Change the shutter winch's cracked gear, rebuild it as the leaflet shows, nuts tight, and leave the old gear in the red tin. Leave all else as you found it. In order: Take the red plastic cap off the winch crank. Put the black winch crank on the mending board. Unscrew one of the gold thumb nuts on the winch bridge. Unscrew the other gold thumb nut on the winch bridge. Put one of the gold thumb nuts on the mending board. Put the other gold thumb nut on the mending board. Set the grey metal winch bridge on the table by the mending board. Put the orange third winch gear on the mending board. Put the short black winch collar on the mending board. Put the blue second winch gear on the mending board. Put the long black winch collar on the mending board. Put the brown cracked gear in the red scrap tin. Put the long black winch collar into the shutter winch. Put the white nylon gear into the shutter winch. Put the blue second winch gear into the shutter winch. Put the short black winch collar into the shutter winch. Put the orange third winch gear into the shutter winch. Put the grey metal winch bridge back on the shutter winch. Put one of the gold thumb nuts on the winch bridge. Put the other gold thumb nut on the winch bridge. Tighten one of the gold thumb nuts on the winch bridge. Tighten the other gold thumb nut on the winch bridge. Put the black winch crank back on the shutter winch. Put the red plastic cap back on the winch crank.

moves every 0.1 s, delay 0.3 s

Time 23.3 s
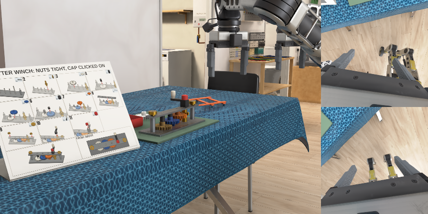C511 R621539637500600500587500548110e691494654 L551536560500600500588500548110e566487490

hold
B500500505
B500500518
B500500534
R499500499 L500500499 B500500550
L500500498 B500500561
B500500567
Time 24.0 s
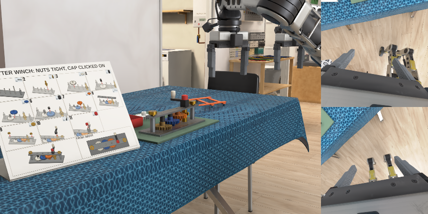C511 R617539635500600500585500553110e686494655 L550536554500600500585500553110e569487484

B500500568
B500500564
B500500554
B500500540
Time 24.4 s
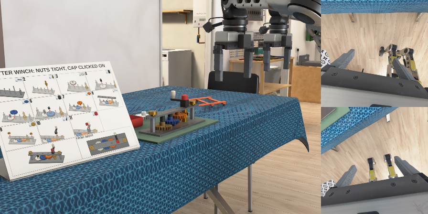C511 R602539623500600500573500568110e665494656 L552536530500600500573500568110e584487466

L500500501 B500500524
B502500510
R501500501 L499500502 B509500506
B521500511
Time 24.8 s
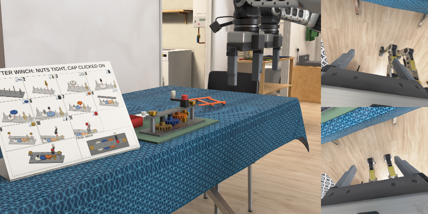C511 R593539613500600500564500577110e652494654 L555536515500600500564500577110e595487455

B534501519
L499501500 B545501525
R498501500 B553501531
B560502535
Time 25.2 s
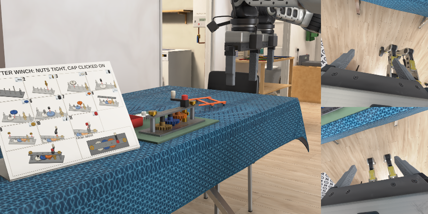C511 R585538616500600500561500579110e642494658 L550536516500600500562500579110e592487458

L500500499 B564502537
B566502538
B564502538
B561502536
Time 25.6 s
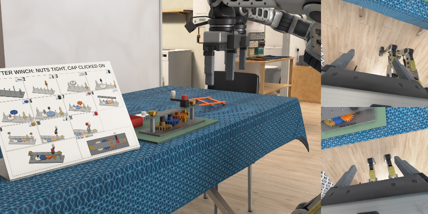C511 R559539622500600500553500585110e612494670 L534536519500600500554500584110e582487465

B554502532
L500500500 B546502527
B536501521
B524500514
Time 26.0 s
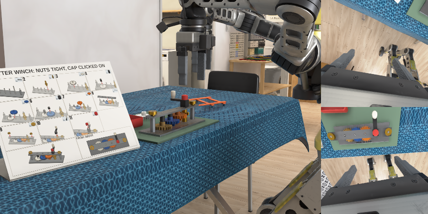C511 R531539625500600500544500590110e578494678 L517536521500600500544500590110e571487472

R501499500 L501499501 B511500507
hold
L501500500
hold
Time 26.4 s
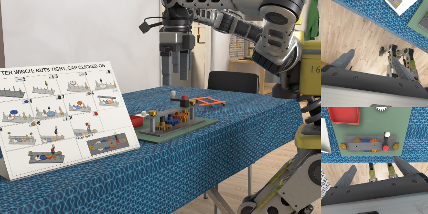C511 R518539625500600500540500592110e563494681 L510536521500600499540500592110e565487475

R500500501
hold
hold
hold
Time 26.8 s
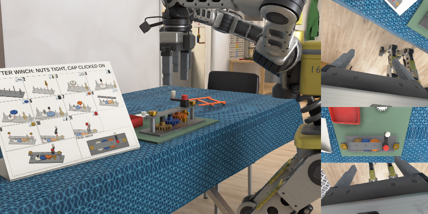C511 R519538625500600500540500592110e564494681 L510536521500600500540500592110e565487474

R500503500e500503500 L500503500e500503500
R500510500e500510500 L500510500e500510500
R500519500e500518500 L500519500e500518500
R500525500e500523501 L500525500e500523500
R500527500e499525501 L500527500e500524499
R500523500e500523500 L500523500e500521500
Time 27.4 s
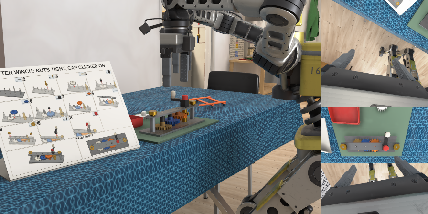C511 R519541625500600500540500592110e564498681 L510539521500600500540500592110e565491474

R500521500e500521500 L500520500e500521500
R500517500e500519499 L500516500e500520501
R500509500e501513499 L500509500e500514501
hold
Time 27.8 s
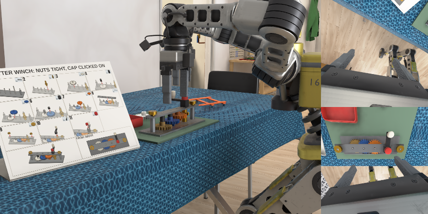C511 R519552625500600500540500592110e564508681 L510550521500600500540500592110e565501474

L500500500
R500501500
hold
hold
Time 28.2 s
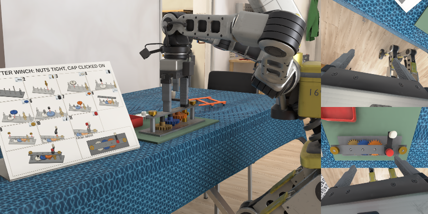C511 R519555625500600500540500592110e564511681 L510553521500600500540500592110e565504475

hold
L499502501502502500500
L498505503504504499500e497511495
L498507506507507499500e494518494
L496509510509511499500e490524493
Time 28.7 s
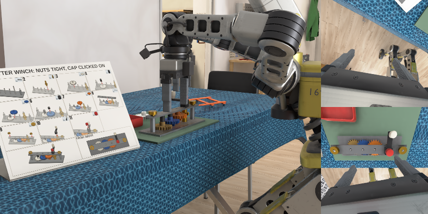C511 R519556625500600500540500592110e564511681 L510553521500600500540500592110e565505474

L495511514511514500500e488529493
L494512520512517500500e482533495
L493512526513520500500e477536498
L493511532514524501500e473536502
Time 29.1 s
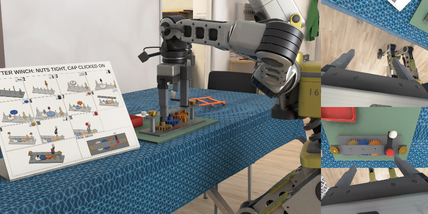C511 R519556625500600500540500592110e564511681 L509557524502599511552490585110e561514471

L493510537514527503500e468535507
L494506543513530504500
L496503548512532505500e459528519
L498500551511533507500e459521524
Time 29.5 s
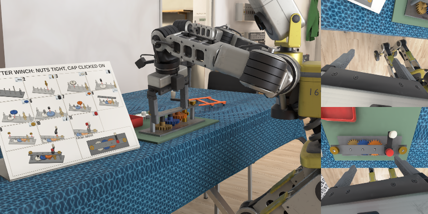C511 R519556625500600500540500592110e564511681 L506561536508595529576475561110e550530472

L500496551509534508500e459513529
L503493550507534509500e460505533
L505492548505533510500e463498535
L508491544503531511500e468492534
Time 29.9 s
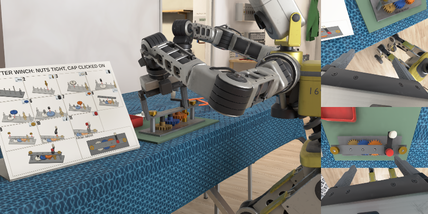C511 R519556625500600500540500592110e564511681 L504562556517591539596476514110e532539482

L509490539501528511500e472488534
Re500499500 L509491533500525510500e478486532
L508493527499522509500e483485528
L507494521499518508500e488486522
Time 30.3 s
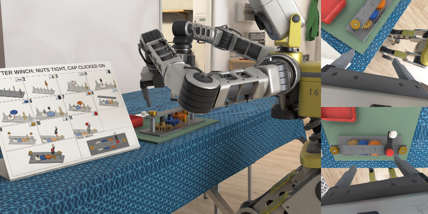C511 R519556625500600500540500592110e564511681 L507559576521591535594491466110e518537497

L506495516499513506500e492487517
L504497510499509504500
L502498505
hold
